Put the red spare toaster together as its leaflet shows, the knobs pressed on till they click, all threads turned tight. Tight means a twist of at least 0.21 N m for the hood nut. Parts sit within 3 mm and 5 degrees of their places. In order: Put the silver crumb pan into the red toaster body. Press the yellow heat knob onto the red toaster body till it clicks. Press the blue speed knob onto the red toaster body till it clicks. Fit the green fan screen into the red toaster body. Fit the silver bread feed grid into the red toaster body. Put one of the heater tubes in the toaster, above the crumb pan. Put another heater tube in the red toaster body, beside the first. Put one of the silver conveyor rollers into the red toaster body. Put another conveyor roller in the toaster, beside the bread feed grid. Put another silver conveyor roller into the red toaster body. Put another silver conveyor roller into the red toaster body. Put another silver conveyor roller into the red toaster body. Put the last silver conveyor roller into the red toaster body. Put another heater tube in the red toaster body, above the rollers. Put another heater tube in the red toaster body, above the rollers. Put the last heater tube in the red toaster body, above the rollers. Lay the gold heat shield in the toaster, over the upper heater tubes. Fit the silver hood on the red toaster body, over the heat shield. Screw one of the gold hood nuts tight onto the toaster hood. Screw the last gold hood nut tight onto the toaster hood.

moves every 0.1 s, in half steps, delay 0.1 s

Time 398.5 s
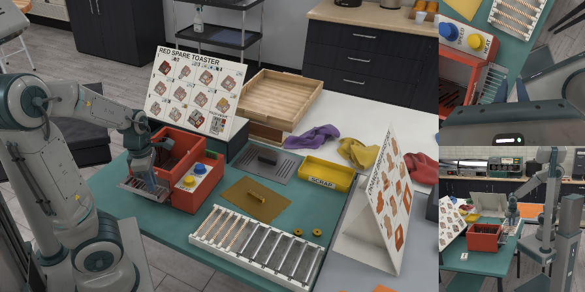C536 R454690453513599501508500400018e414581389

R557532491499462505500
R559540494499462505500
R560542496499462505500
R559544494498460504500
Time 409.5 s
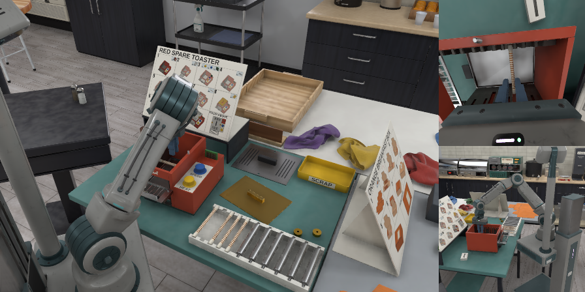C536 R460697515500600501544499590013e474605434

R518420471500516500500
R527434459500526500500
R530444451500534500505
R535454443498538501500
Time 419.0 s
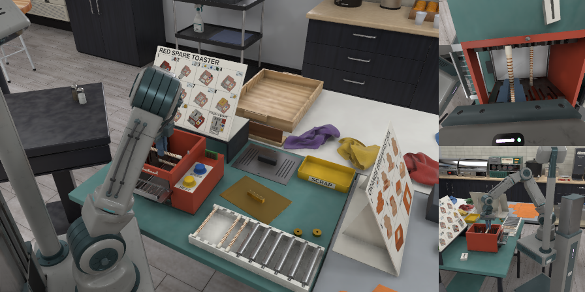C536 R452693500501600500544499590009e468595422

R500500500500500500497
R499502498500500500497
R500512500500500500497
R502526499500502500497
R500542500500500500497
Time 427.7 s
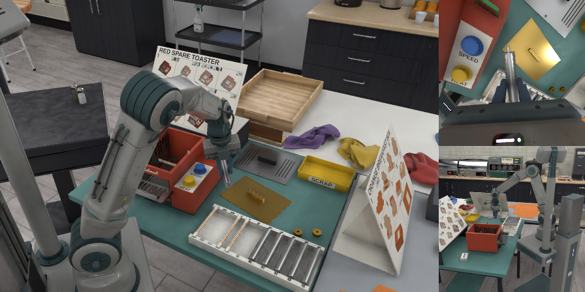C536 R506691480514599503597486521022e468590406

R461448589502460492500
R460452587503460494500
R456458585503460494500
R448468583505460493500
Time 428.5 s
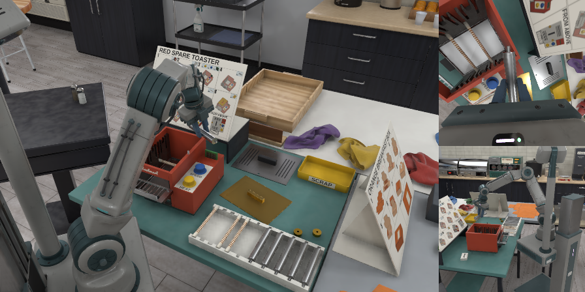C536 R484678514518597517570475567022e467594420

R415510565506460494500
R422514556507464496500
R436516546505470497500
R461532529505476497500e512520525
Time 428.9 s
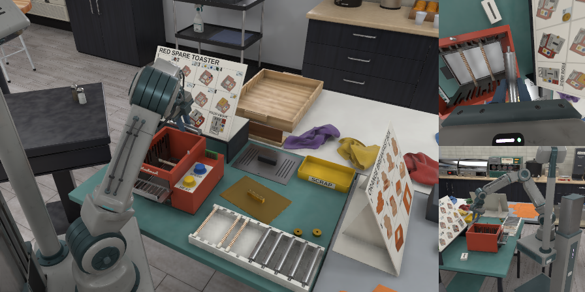C536 R468681526516595525550470581022e466597427

R481548515503480498500e517518518
R496546505
R500532500
R499516498
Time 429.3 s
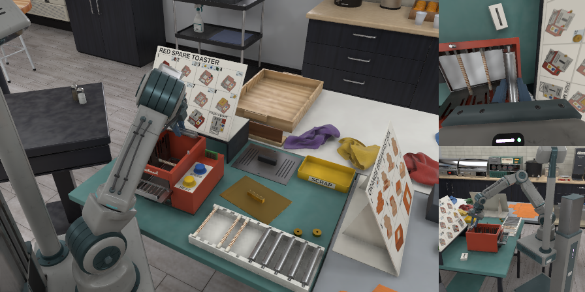C536 R466690528514595528542469585022e469600430

hold
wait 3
R500500500
R500504500500498500500
R500506500
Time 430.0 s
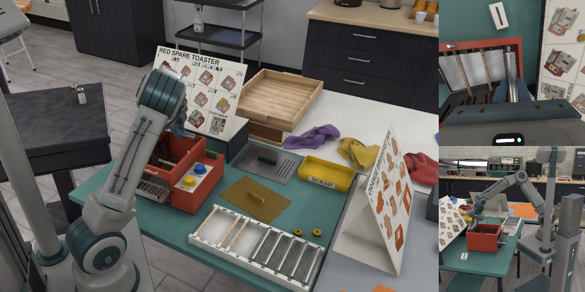C536 R465691528514595528542469585022e469600431

R501506497
R499504498
R500506500
R500508500
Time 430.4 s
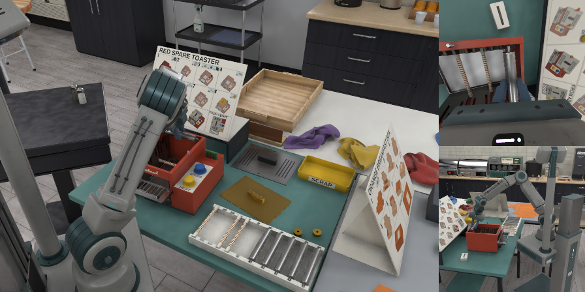C536 R465692527514595528542469585022e469600431

R500510500
R500506500
hold
hold
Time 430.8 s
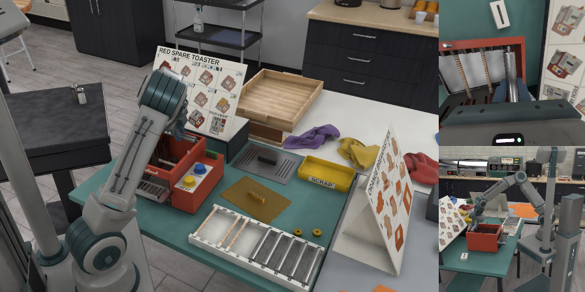C536 R465694528514595528541469585022e469601431

R499500498
hold
R500506500
R500518500
R499534498
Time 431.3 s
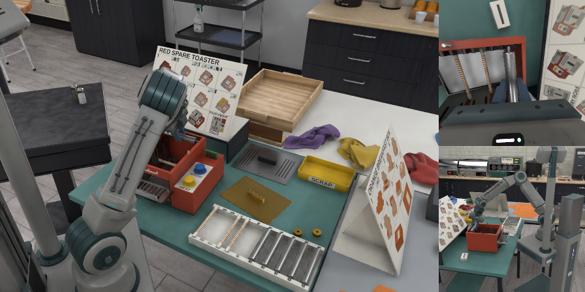C536 R465695528514595528541469585022e470601432

R499546498
R500554500
R500560500
R500556500
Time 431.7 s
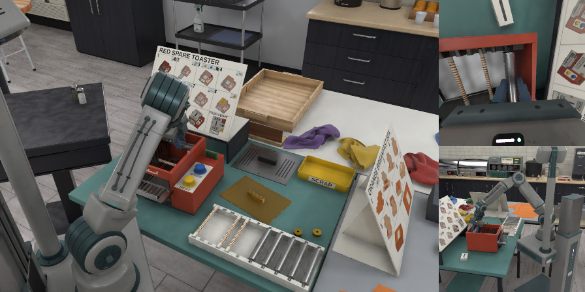C536 R465706528514595528542469585022e471604436

R502542499
R500524500501500502510
R502510499500500500505
hold
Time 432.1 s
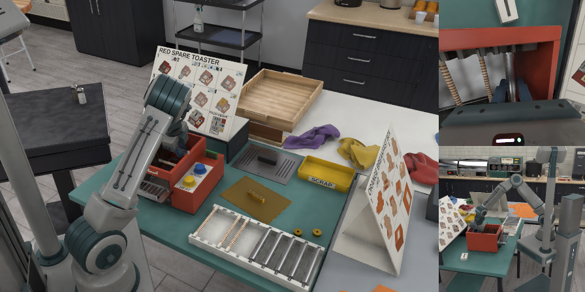C536 R465712527513595528541469586032e471606439

R502500503
hold
hold
R498484497
R496466493
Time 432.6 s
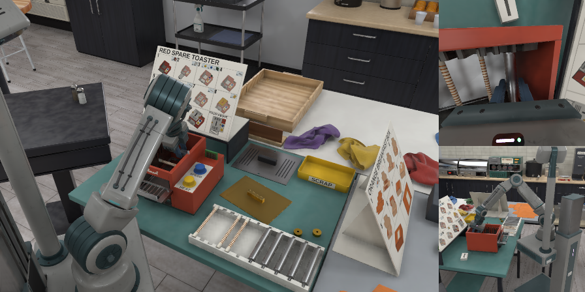C536 R465712527514595528541469585027e471606438

R496436493
R500414496
R499398498e492472458
R501402497500504500500e493476463
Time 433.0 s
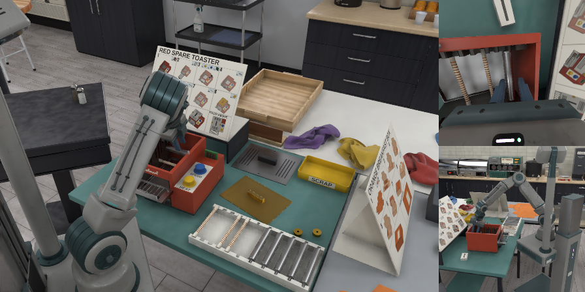C536 R465698527514595528541468585027e469600431

R509426492498512501500e490480471
R521452481497520502504
R546476460495528503500
R568490441494534506500
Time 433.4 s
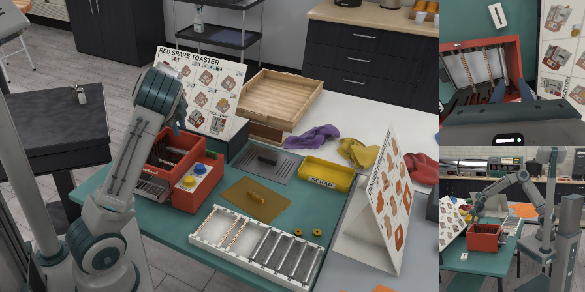C536 R468684524516595526550470581031e467596425

R584496429494536506500
R586498425494538506500
R583502423494540506500
R579506420494540506500
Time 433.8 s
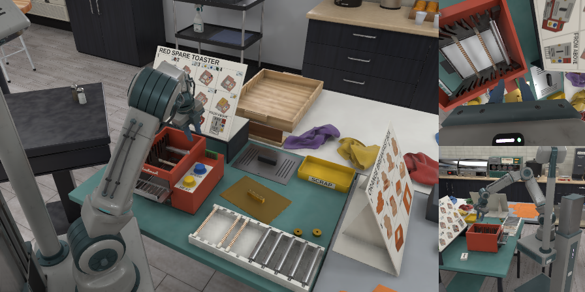C536 R484683509517597517570475567031e467593416

R573514419494540506500
R570520416494540506500
R564528415497540506500
R559536413497538506500
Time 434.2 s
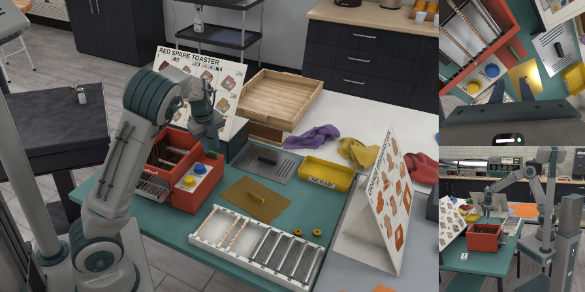C536 R499687493517598509587481545031e467591410

R553542412497538506500
R551546411498540508500
R550548409498540508500e521504472
R547550409498540508500
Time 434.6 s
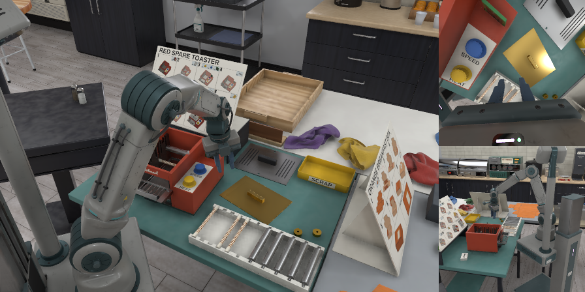C536 R510695475513599504597486519031e470591404

R545550410499540507500
R546550411499540507500
R548548410499538507500
R548550410499538507500
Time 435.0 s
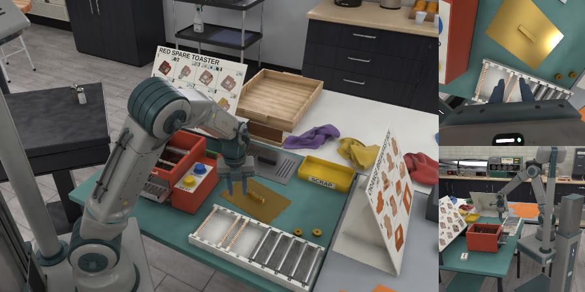C536 R520706456508600500599492491031e475593399

R547548413502540508500
R545548414502540508500
R544544420503536505500
R537538431502530503500
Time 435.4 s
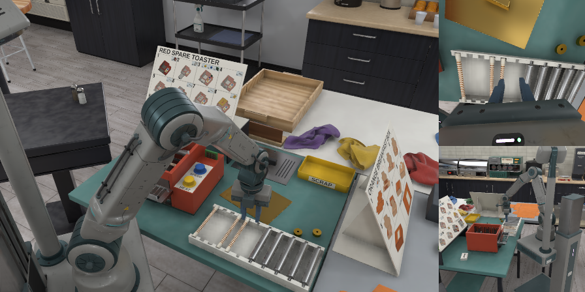C536 R529716438502600500593498464031e482596394

R525526451502522503500
R515518470501514502500
R508508486
R502502496
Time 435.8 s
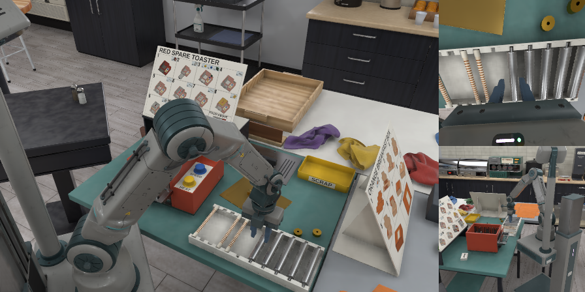C536 R534721429501600501587500452031e485598391

hold
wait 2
R500508500
R500518500
R500526500
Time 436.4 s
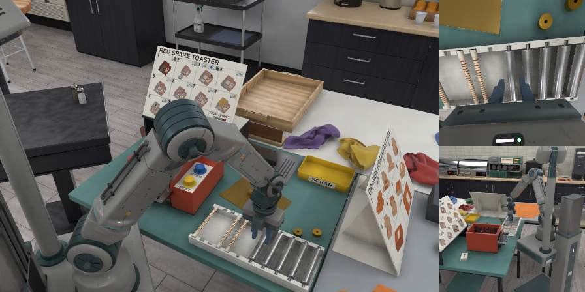C536 R534722429501600501588500452031e486599391

R500526500
R502526499
R502522499
R500514500
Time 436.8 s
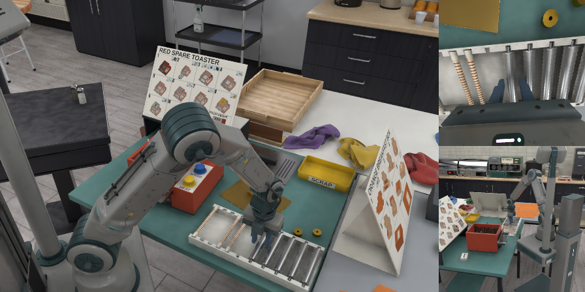C536 R534727429501600501588500452031e489602392

R498504501500498500500
hold
R500500500500500500483
hold
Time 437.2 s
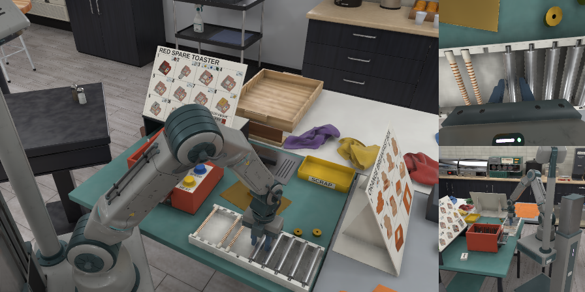C536 R534728429501600501588500453031e490602393

hold
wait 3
R500484500
R498468501
R489448509501494502500
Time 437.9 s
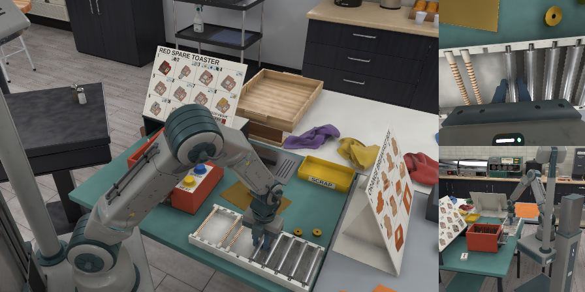C536 R534727429501600501588500452023e488600392

R471438519500486504500
R448436534501476506500e456468491
R427444549501468506500e454470496
R417452557502462508500
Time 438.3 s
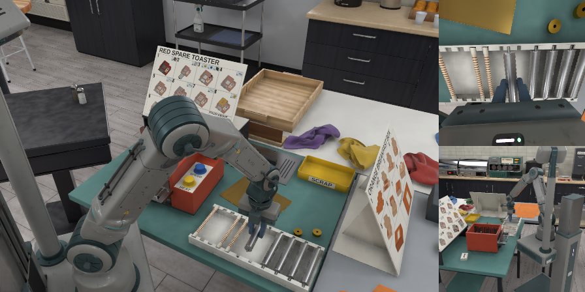C536 R527715434498600501593502463023e479594391

R416452559502460508500
R414452558502462508500
R414452558500462509500
R414454558500462509500
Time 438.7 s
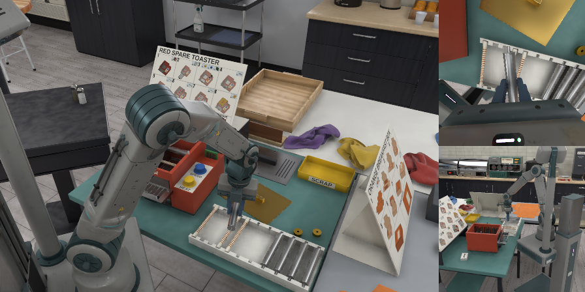C536 R510705446493600501599507489023e470589393

R415452558500460509500
R414452556500460509500
R415452558499462507500
R417452557498462508500
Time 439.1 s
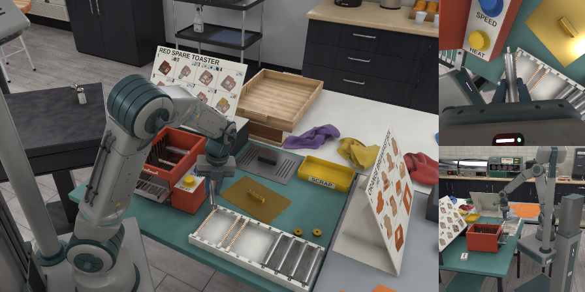C536 R492695458487599498598513517023e463587396

R417452557498462508500
R417452557498462508500
R417452557498462508500
R416452555497460506500
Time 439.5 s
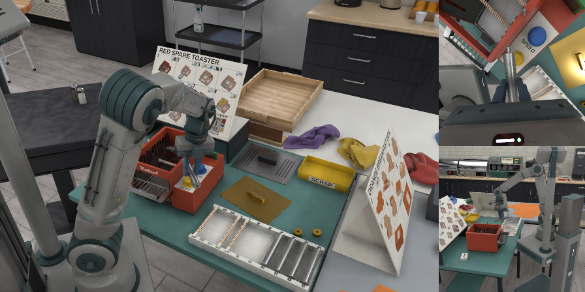C536 R475685470484598493589518542023e460586400

R418452554495460507500
R416452555495462507500e523514540
R419454556495462507500
R429464550496464505500
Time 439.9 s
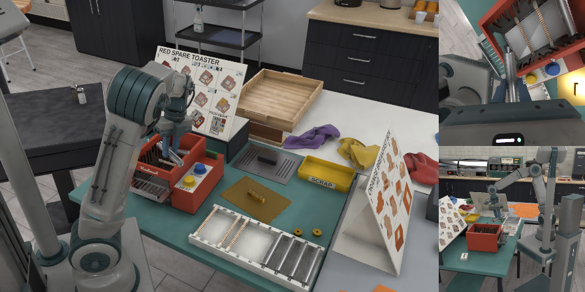C536 R458675481482597485573523564023e464589408

R439484542496464505500
R458520527496464505500
R477556513494464506500
R493574504495470503500
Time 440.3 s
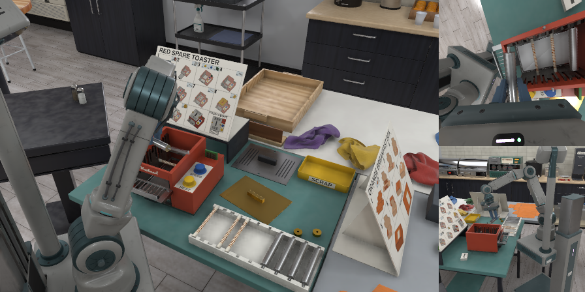C536 R447675488484596477554528580023e469595419

R498576501497476502500
R499558498498486501500
R502536499
R502516499
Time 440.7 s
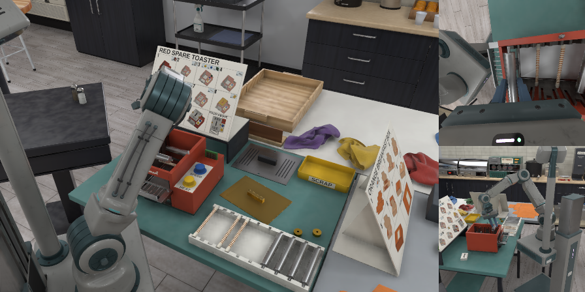C536 R446689489487595472541531586023e473600426

hold
hold
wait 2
R500500500
R500504500
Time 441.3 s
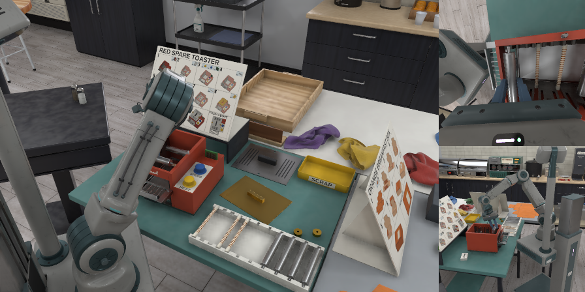C536 R446690489487595472541531586023e473600426

R500508500
R500508500
R500508500
R500508500
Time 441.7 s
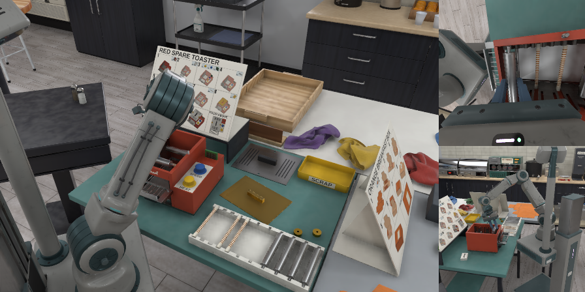C536 R446692489487595472541531586023e474600426

R500508500
R500508500
R499508498
hold
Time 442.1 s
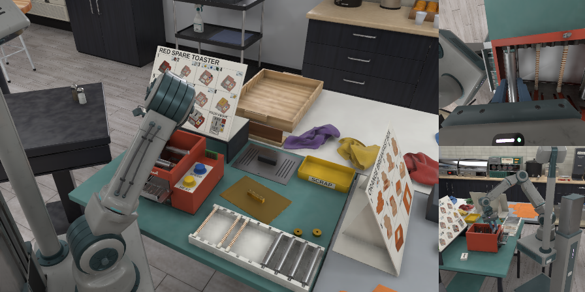C536 R446694489487595472541531586023e474601427

hold
hold
R502510499
R502526499
R500542500501500502500
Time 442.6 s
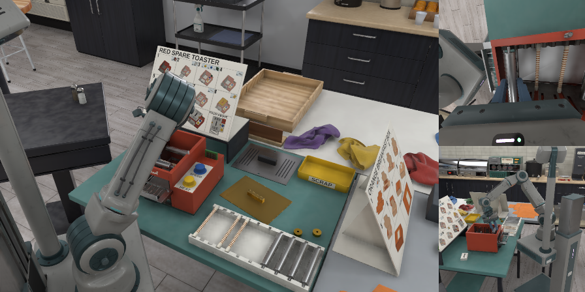C536 R446695489487595472541531586023e475602428

R500550500
R500558500
R500560500
R500550500
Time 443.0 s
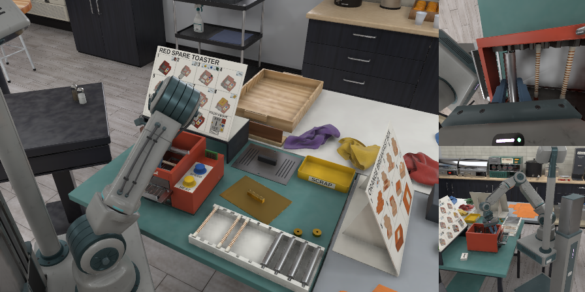C536 R446706489486595472541531586023e478606432

R500532500502500499510
R500514500502500499504
R500504500
hold
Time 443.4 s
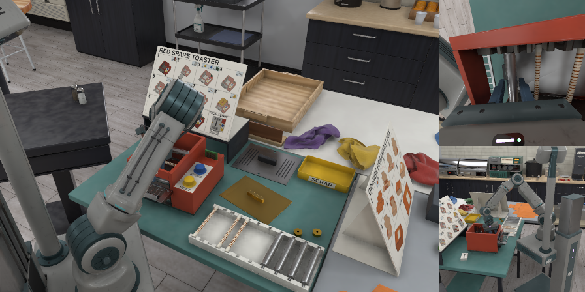C536 R446712489486595473541530586027e479608434

hold
hold
R502486503e504500495
R503468505
R503438505
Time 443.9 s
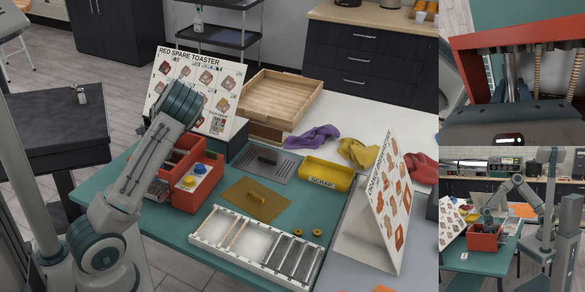C536 R446711489486595473541530586027e479608433

R501412502
R500400500500502500500
R502404499500506500500
R508426493502512499500
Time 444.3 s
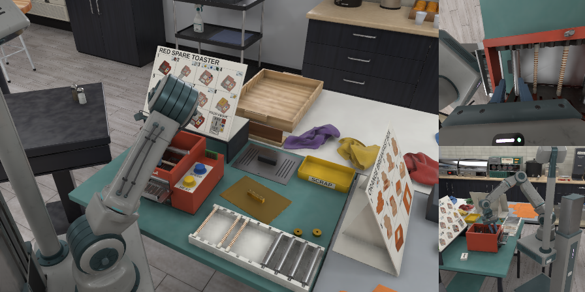C536 R447693490486595474542530586027e474600426

R519450485502518499505
R542476465502526496500
R564490450505534497500
R579498437505538497500
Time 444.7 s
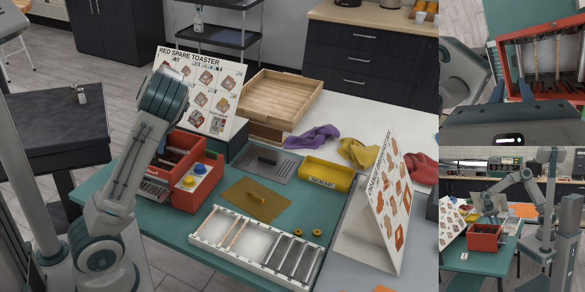C536 R453684485484596478555527579032e470593414

R584498434504538495500
R585500435503538494500e475476432
R585502435503540494500
R585510435504540495500
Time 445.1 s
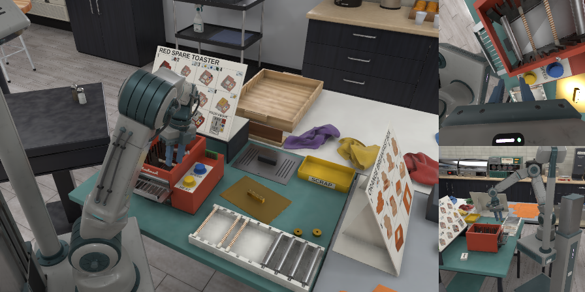C536 R470684472482597486575522562032e465588400

R584514438503540494500
R584520441503538494500
R586526442502538492500
R586534444502540492500
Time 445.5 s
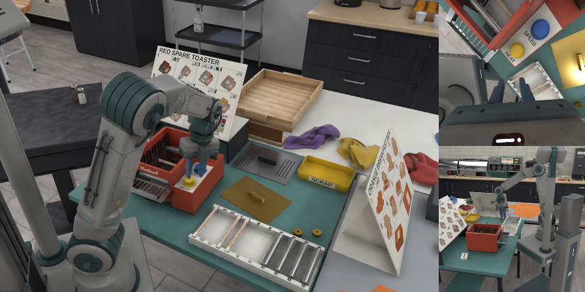C536 R487687459483598494590518539032e462586393

R584540445502540492500
R583546448502540492500
R585550447501538493500
R584554450500538491500
